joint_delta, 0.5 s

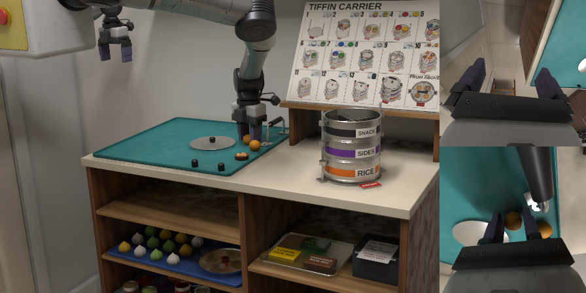R joints 74 32 -118 73 86 -52 55, 554 -243 28, 0 0 -100, -15 -99 0, 37. L joints 54 43 -50 92 64 -103 37, 559 300 238, 0 0 -100, 0 -100 0, 94. Torso joints 492. Base. Camera -860 -1215 532, 76 58 -29, 60 -80 -5

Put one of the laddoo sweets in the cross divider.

R500500500500500500500493 B500500500
